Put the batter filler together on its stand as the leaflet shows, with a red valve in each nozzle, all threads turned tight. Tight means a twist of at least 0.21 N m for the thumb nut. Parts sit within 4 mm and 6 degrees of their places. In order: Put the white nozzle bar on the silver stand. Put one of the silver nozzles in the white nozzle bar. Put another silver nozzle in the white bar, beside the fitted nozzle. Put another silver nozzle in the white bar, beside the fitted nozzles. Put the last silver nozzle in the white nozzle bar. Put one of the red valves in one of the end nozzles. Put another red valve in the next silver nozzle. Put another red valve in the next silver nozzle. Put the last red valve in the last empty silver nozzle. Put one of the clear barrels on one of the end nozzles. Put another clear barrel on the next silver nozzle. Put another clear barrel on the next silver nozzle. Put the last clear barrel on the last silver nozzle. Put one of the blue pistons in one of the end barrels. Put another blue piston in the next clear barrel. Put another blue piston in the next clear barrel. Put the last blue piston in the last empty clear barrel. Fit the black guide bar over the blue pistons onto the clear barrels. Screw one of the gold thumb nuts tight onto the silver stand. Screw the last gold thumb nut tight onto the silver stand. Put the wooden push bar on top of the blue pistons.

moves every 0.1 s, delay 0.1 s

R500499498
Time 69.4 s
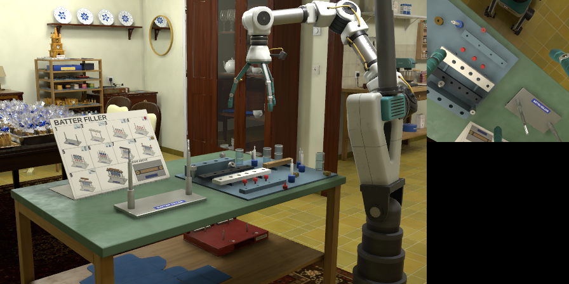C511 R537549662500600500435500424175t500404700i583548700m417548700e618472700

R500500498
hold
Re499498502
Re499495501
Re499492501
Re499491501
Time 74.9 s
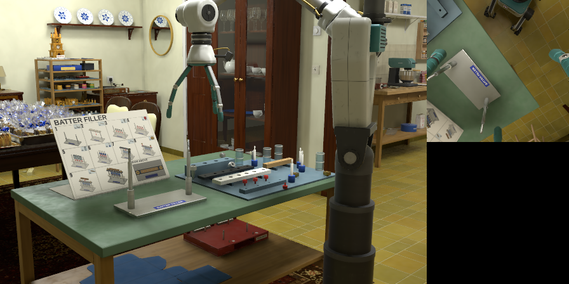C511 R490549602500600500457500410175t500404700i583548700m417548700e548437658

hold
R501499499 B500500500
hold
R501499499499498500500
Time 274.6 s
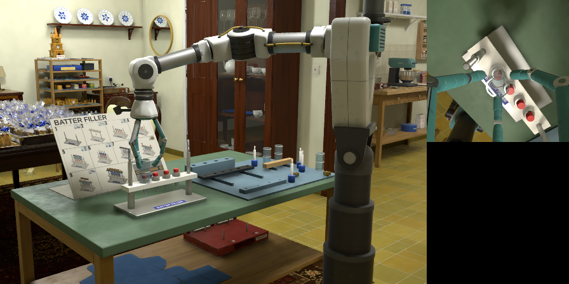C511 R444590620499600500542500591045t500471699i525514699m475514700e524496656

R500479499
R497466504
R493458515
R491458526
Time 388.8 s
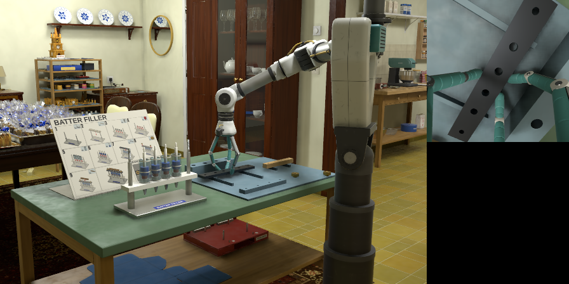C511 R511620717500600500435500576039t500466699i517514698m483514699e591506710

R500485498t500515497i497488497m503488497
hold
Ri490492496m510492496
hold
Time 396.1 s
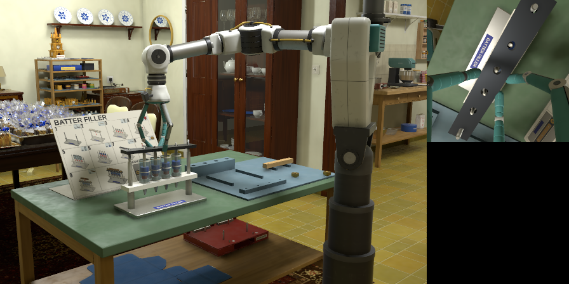C511 R454580633500600496435503576036t500464699i515511698m485511698e534492672

R500502498504500496500t500518496m499490499
hold
R500499498
R500495499
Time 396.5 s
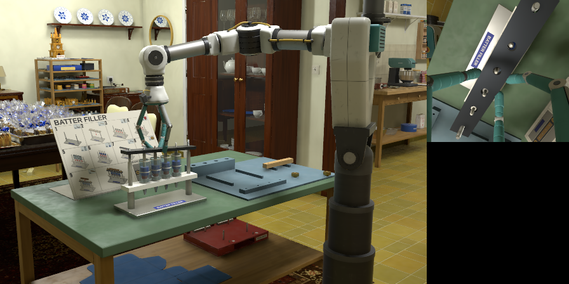C511 R454580632503600499435503576037t500464699i515511698m484512698e532492669

R501491499
R501488499
R501487499
hold
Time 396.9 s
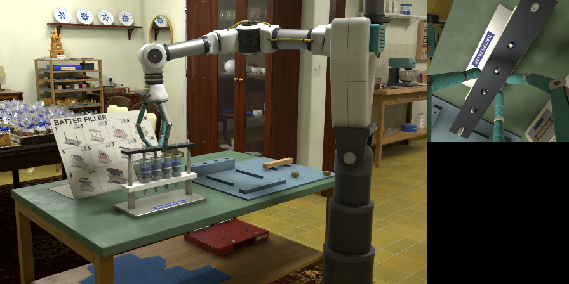C511 R454579633504600500435503576037t500464699i515511698m484511698e532491669

R500495498
R500501498
R500506498
R501512499
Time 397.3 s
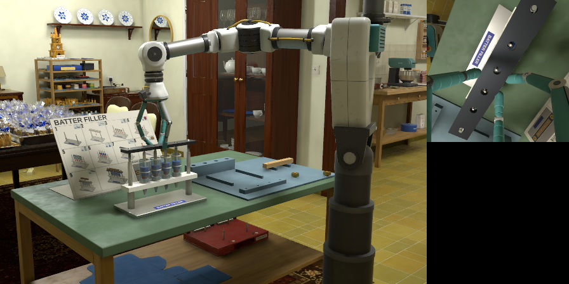C511 R454578633504600500435503576037t500464699i515511698m484511698e532490669

R501517499
R501518499
R501515499
R501509499
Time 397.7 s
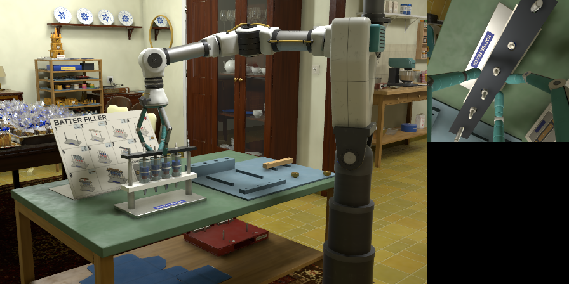C511 R454583633504600500435503576037t500464699i515511698m484511698e531493668

hold
hold
hold
R500500499t500514497i498493499m501494499
Rt500505500i500497500m500497500
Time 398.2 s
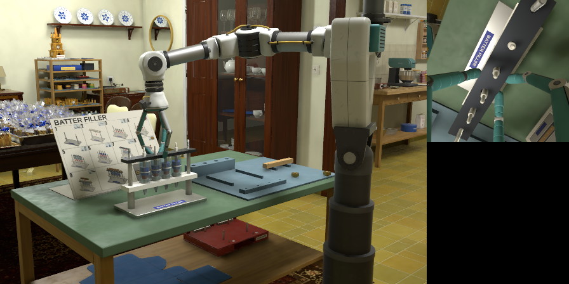C511 R454585633504600500435503576037t500464699i515511698m485511698e531494668

Rt500499500i501500500m499500500
Rt500499500i502501500m498501500
R501499498t500499499i502501500
Rt500499500i503501500m497501500
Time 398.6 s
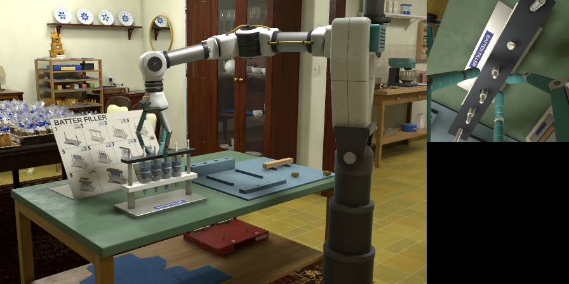C511 R453585633504600500435503576040t500461700i516512698m484512698e531495668

Rt500495500i507503501m493503501
Rt500490500i517508501m483508501
Rt500493500i516508501m484508501
Rt500498500
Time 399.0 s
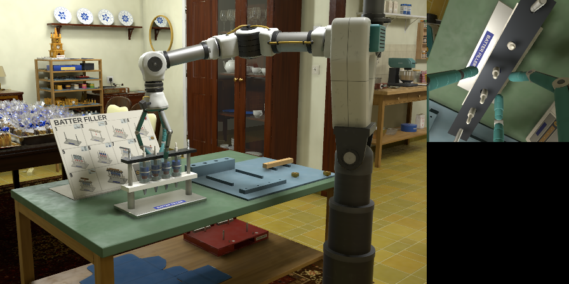C511 R454585633504600500435503576055t500456700i524516699m476516699e531494668

R501498499t500503500m495502500
R501491499t500504500i502500500
R502481498t500504500
R507469493t500503500e504480504
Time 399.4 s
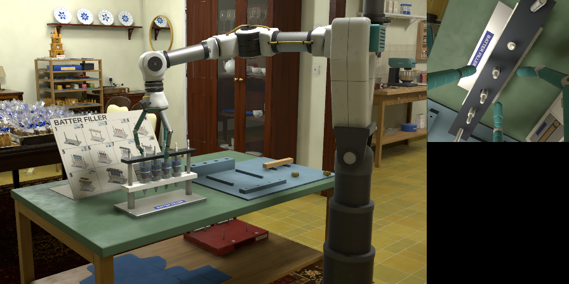C511 R454585633504600500435503576072t500455699i535521699m464521699e531494668

R514460488501501500500
R522458487
R527460489500502500500t500501500i499500500m500499500
R532467495500502500500i500500501
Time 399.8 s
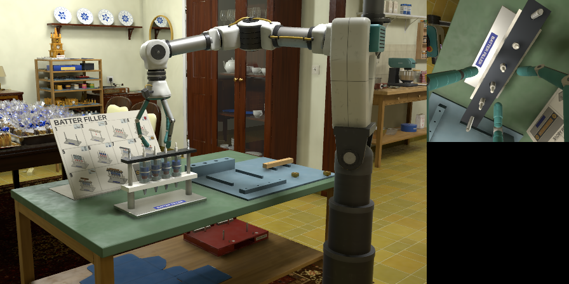C511 R457574630504600500436502576071t500458700i536521699m464521699e533487670

R536474501500503500500t500502500i499499500m501499500
R541483509500503500500t500504499i495497499m505497499
R544491515500503500500t500502500i498499500m502499501
R549501524500503500500t500503500i496498500m503498500
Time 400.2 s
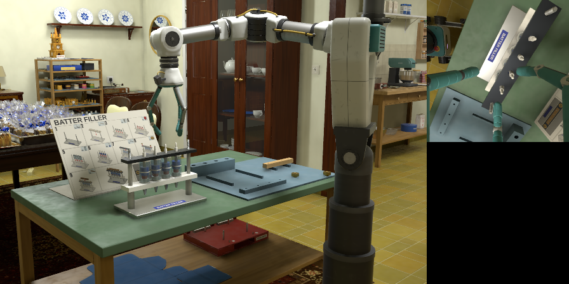C511 R467565630503600500438501578067t500460699i534520699m465520699e540480678

R552509531500503499500t500507499i492495499m508496499
R555516536500504499500t500502500i497498500m503499500
R556520538500504500500i501501500m500500501e551507540
R557523540500504500500i504503501m496502501e556507539
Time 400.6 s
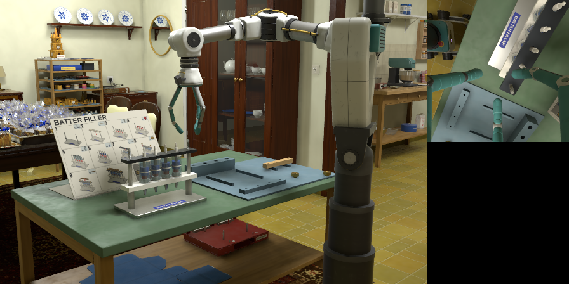C511 R483567639502600500440501580052t500466699i527515699m472516698e552480690

R557523540500503500500t500500501i502501500m499501500
R558523540500503500500t500501500
R558523540500503500500t500502500i499499500m502499500
R558523540500503499500t500504499i495497499m505497499
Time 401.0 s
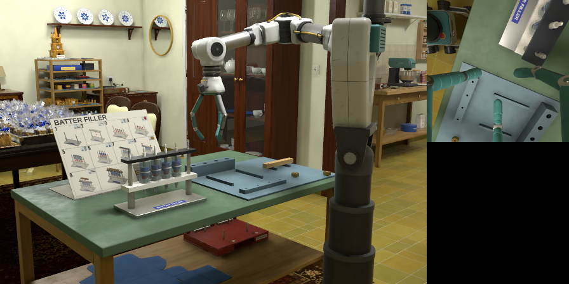C511 R500575653501600500443501582059t500464700i531518699m469518699e570482702

R557523540500504499500t500502500i499499500m501499500
R557522540t500503500i496498500m503498500e569512519
R557523540500504500500t500507499i492495499m508495499
R557522540t500502500i498499500m502499500
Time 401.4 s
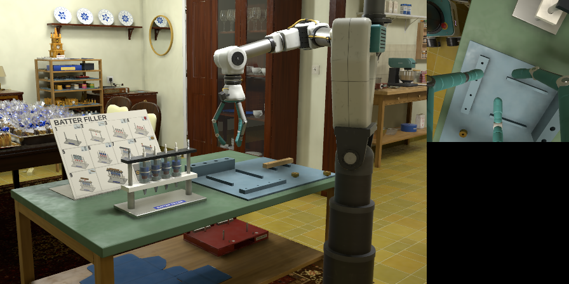C511 R519582666502600500447501585052t500467699i528516699m472516699e591487710

R557523540501503500500
R557523540501503500500i504503501m496502501
R557523541501504500500t500500501i501501501m499500501
R557522540501504500500t500501500
